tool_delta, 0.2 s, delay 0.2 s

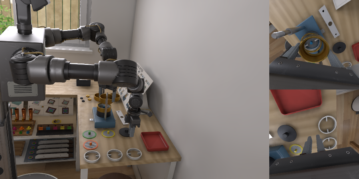R 69 702 1034, 0 100 0, 25 0 -97, 16. L -100 628 1294, 0 100 0, 87 0 -50, 90. Base. Camera 1556, 5 39 92, 99 -13 0

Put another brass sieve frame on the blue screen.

R495560528500500500500 L495489522500499500491 B500500500
